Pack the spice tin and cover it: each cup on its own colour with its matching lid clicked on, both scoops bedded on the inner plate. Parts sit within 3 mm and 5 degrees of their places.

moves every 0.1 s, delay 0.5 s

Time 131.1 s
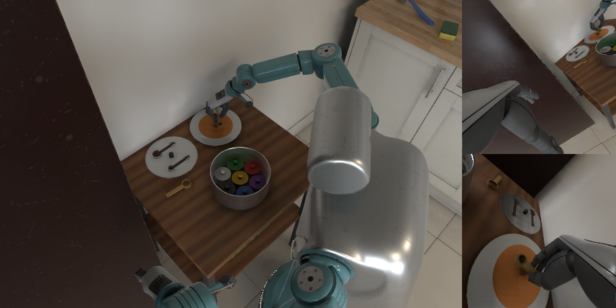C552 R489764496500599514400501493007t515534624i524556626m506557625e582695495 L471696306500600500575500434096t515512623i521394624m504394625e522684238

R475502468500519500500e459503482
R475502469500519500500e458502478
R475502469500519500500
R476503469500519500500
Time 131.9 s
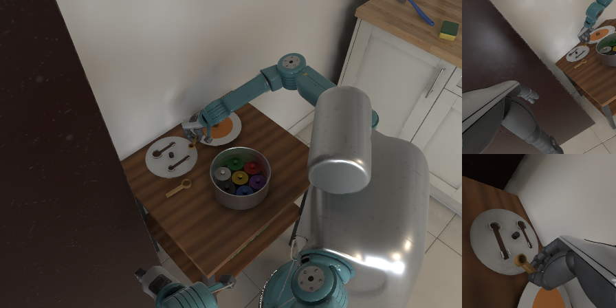C552 R468766469507599512412500547007t515534624i524556626m506557625e550699483 L471696306500600500575500434096t515512623i521394624m504394625e522684238

R490505487500508500500
R496501496
hold
hold
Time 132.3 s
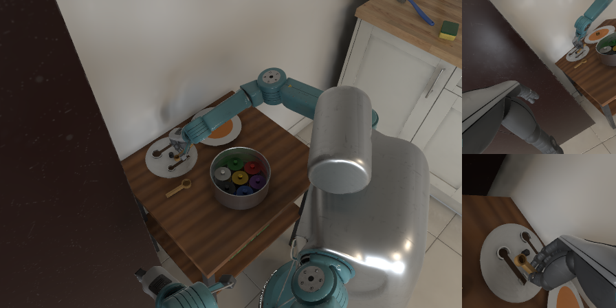C552 R458768456510599510427500568007t515534624i524556626m506557625e535703468 L471696306500600500575500434096t515512623i521394624m504394625e522684238

R500500500500500500500
R500501500500501501500
R501504501500502502500
R501507501500502502500
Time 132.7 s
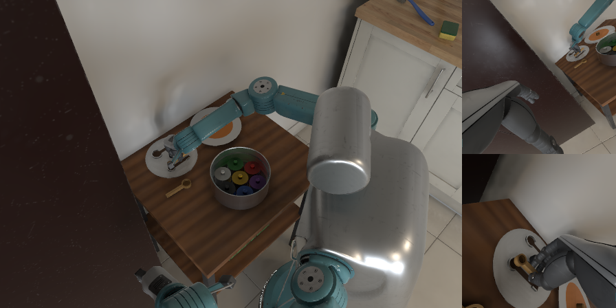C552 R455769453510599509432500574007t515534624i524556626m507557625e531703463 L471696306500600500575500434096t515512623i521394624m504394625e522684238

R500508501
R500507500
R500506500
R500505500
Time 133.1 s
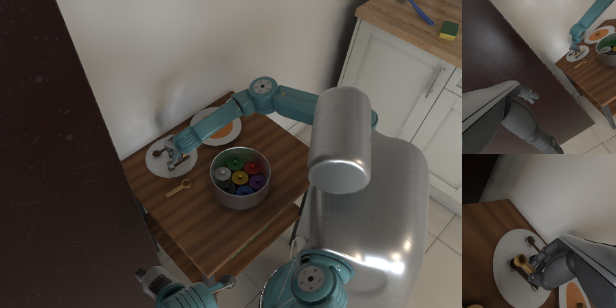C552 R455770453509599509433500574007t515534624i524556626m506557625e531704463 L471696306500600500575500434096t515512623i521394624m504394625e522684238

R500504500
R500503500
R500503500
R500504500
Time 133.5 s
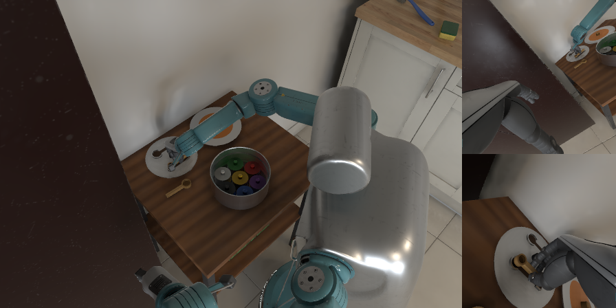C552 R455773453508599509434499575007t515534624i524556626m507557625e531705463 L471696306500600500575500434096t515512623i521394624m504394625e522684238

R500505500
R500504500
hold
Rm500496499
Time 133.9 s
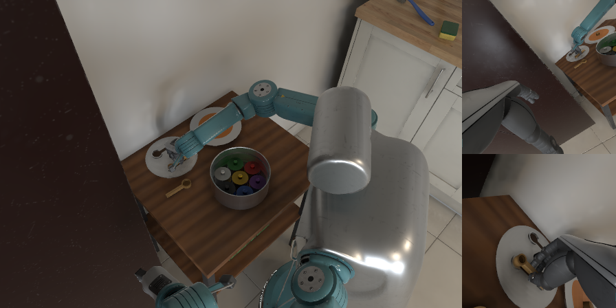C552 R455774453508599509434499575007t515534624i524556626m507557625e531707463 L471696306500600500575500434096t515512623i521394624m504394625e522684238

hold
hold
R500500500t501505498i500497499m500498499
Rt500499500i500499500m500500499
R500499500i500501500m500501500
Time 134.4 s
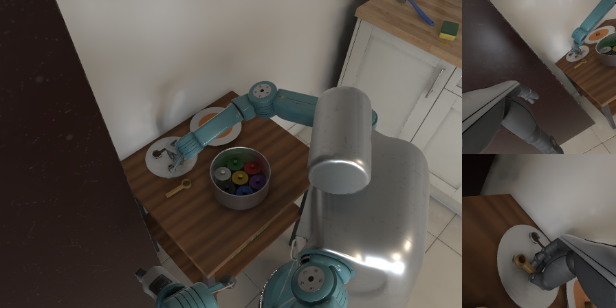C552 R455775453508599509434499575008t515533624i524556626m507557625e531707462 L471696306500600500575500434096t515512623i521394624m504394625e522684238

Rt500499500i500502500m500502500
R500499500t500499500i500503500m500503500
R500498500t500498500i500503500m500503500
R500492500t500492500i499510500m500509500
R500487500500499500500t500494500
R499486501500495500500
R498489502499489500500i500503500
R497493503499485500500t501500500
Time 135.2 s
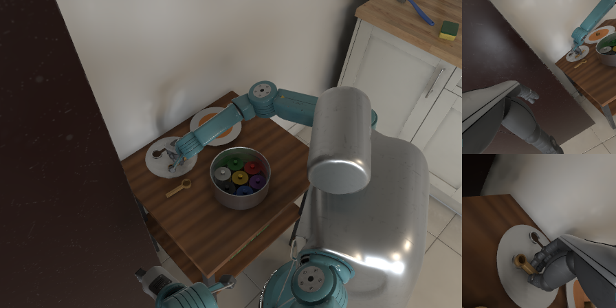C552 R455775453508599509434499575013t515531624i524559626m507560625e531707463 L471696306500600500575500434096t515512623i521394624m504394625e522684238

R497495503499483500500e510493513
R497497503498482500500e510493513
R497498503498481500500
R497498504498481500500
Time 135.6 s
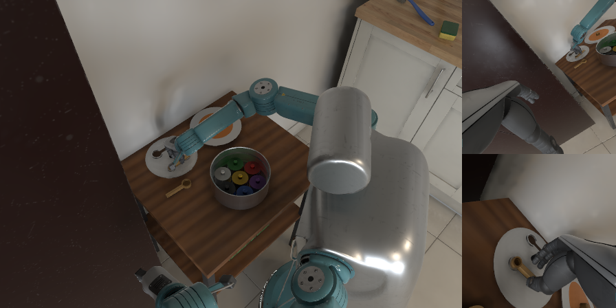C552 R455771453508599509432499573027t514525624i523567626m507568625e532705464 L471696306500600500575500434096t515512623i521394624m504394625e522684238

R497497504498482500500
R497498504498482500500
R497499504498482500500
R497499504498482500500
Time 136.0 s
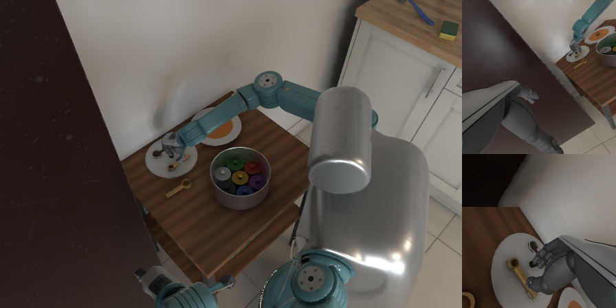C552 R454768455506599509414500552028t515525624i523569626m507568625e537702471 L471696306500600500575500434096t515512623i521394624m504394625e522684238

R497499504498482500500
R496499504498482500500
R496499504498482500500
R496499504499481500500e500500500
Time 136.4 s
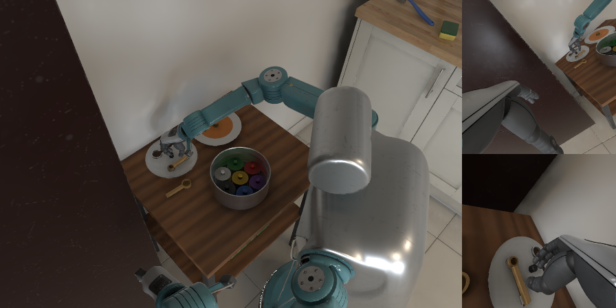C552 R452767456504600507405501530028t515525624i523569626m507568625e540702474 L471696306500600500575500434096t515512623i521394624m504394625e522684238

R497499504499481500500e499501498
R496499504498482500500
R496500504498482500500
R496502504499481500500
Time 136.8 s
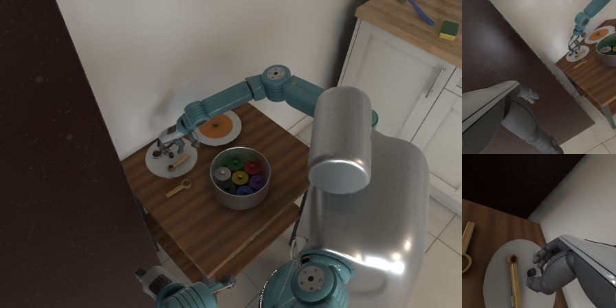C552 R451767458502600505400502500028t515525624i523569626m507568625e542702476 L471696306500600500575500434096t515512623i521394624m504394625e522684238

R496502504499481500500
R498503504499481500500
R498503502499483501500
R499503501499489501500
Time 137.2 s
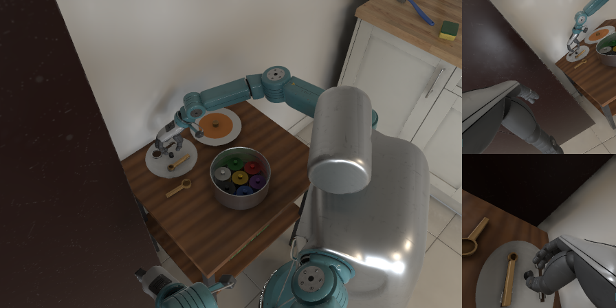C552 R449766459501600503403502477028t515525624i523569626m507568625e541703475 L471696306500600500575500434096t515512623i521394624m504394625e523684238

hold
hold
hold
R500509499t500505500i500493500m499495500
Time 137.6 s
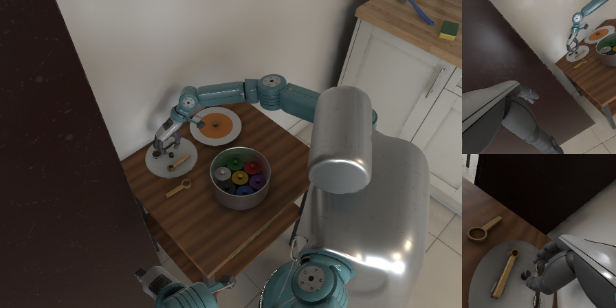C552 R448767461500600501414501449028t515525624i523569626m507568625e536708468 L471696306500600500575500434096t515512623i521394624m504394625e523684238

R500517499500500499500
R500519499t500505500i500493499m500495500
R500515499t500504500i500493499m500495500
R501510500t500504500i500494500m500495500
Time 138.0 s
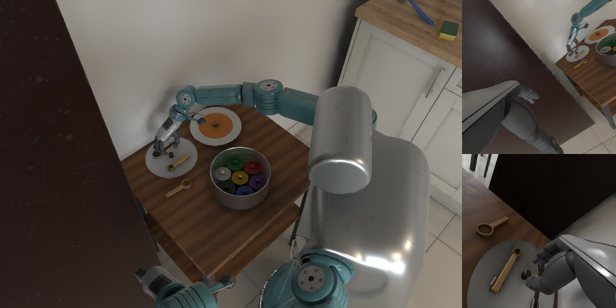C552 R448768461500600500418500443028t515525624i523569626m507568625e535709467 L471696306500600500575500434096t515512623i521394624m504394625e523684238

Rt500505500i500495500m500495500
Rt500503499i500499499m500499499
Rt500509497i499497498m500496498
Rt501515494i499494497m500494496
